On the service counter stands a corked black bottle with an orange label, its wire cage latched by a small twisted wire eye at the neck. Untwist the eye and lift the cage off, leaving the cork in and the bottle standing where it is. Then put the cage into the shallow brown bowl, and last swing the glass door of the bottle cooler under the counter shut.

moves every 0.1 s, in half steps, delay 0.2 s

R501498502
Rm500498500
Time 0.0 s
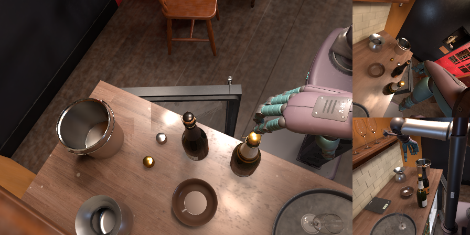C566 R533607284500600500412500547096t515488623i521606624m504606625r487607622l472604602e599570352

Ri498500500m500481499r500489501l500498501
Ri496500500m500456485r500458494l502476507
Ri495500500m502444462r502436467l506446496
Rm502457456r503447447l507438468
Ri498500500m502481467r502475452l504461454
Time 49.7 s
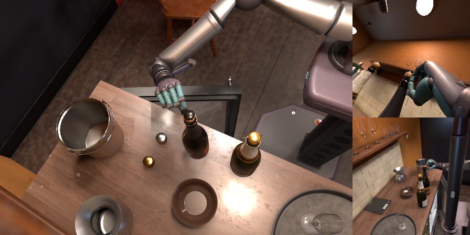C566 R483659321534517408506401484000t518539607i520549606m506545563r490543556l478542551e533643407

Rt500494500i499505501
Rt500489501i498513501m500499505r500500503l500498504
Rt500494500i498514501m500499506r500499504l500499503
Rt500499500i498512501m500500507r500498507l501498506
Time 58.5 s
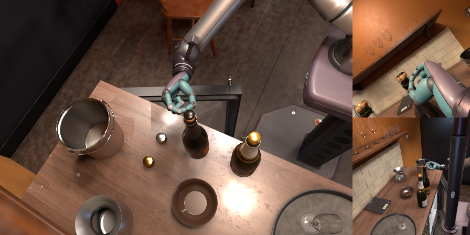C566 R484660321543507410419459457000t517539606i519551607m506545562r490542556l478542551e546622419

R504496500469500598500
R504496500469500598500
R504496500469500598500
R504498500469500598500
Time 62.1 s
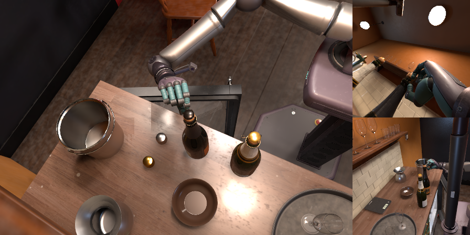C566 R483659322526517405518403487006t518532607i518562608m506544574r490540566l479539560e535648412

R501504511541500366500
R500506509543502361500
R502506508544502358500
R503506507544502358500
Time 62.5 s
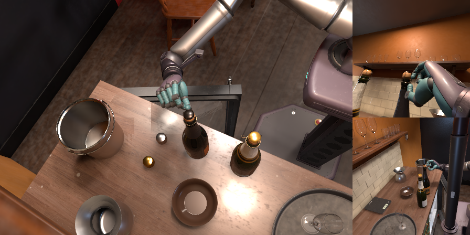C566 R483659323537515408456416469006t518532607i518562608m506544574r490540566l479539560e541638419

R505506506544502356500
R506504504544502358500
R507502501544502358500
R509500500544500358500
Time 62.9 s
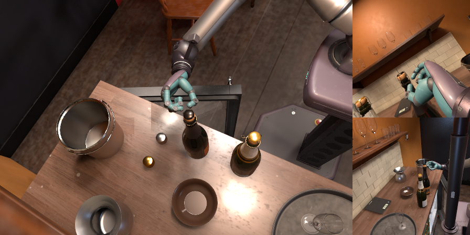C566 R484660324545504411413477456006t518532607i518562608m506544574r490540566l479539560e548619419

R510500498544500358500
R510498498544500358500
R509496496546502357500
R510494493542502368500
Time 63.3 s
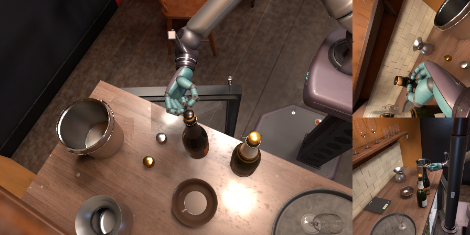C566 R485660323543490410425551458006t518532607i518562608m506544574r490540566l479539560e552601405

R509494491537502386500
R507496492527500417500
R506498495517500450500
R506498499509500476500
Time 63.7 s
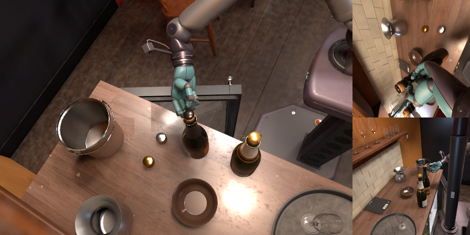C566 R486659322534484408467590472006t518532607i518562608m506544574r490540566l479539560e552595395

R504498500
hold
hold
hold
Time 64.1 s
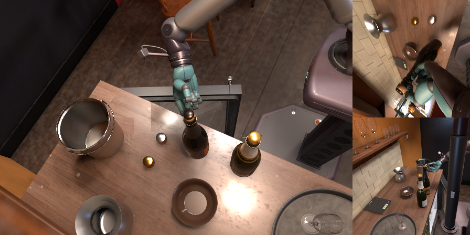C566 R486659322532483407482596477006t518532607i518562608m506544574r490540566l479539560e551595392

Rt500505500i501495500
hold
Ri500495500
Ri500495500
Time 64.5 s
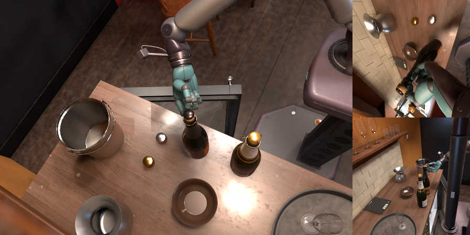C566 R486659322532483407482596477001t518535607i519559608m506544574r490540566l479539560e551595391

Ri500495500
Rt500496500i501495500
Rt500499499i500499499
Rt501508495i502493495m500500498r500500498l500500498
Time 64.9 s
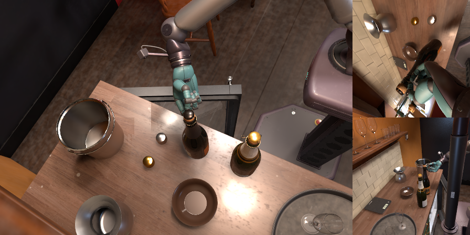C566 R486659322532483407482596477000t518536607i519554608m506544574r490540566l479539560e551595392

R503498501497500508500t502516491i503487491m500500497r500500497l500500497
R503500501492500521500t500503501i500499501m500500501r500500501l500500501
R503500501486500542500t500503499i500495498m500500501r500500501l500500501e507498515
R502500499479500565500t501511494i502489493m500500499r500501498l500500499
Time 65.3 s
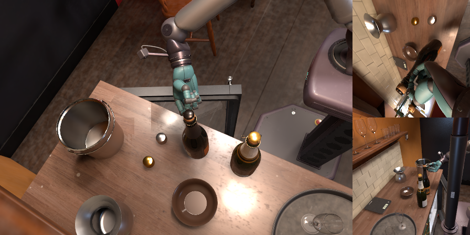C566 R486659322532483407479595476000t518539605i520552607m506544572r490540564l479539558e551595392

R501500497476500582500t503518488i504484487m500500497r500500497
R501498497472500592500m500500497r500500497l501500497
R500498500471500595500t503519488i504482486m500500497r500500497l501501498
R500498500469500596500m500500497l501501498
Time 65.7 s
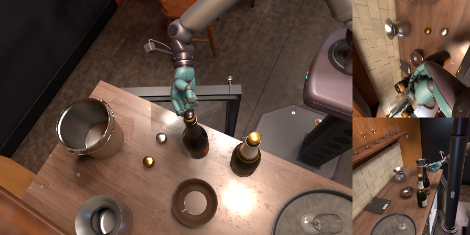C566 R485660322537485408452581467000t517539605i519551607m507544571r490540563l479539557e552595395

R500498500470500598500m500500497r500500497l500500498
R500498500470502598500m500500497r500500497l500500498
R500498500470502598500
R500496500470502598500m500500497r500501498l500501498
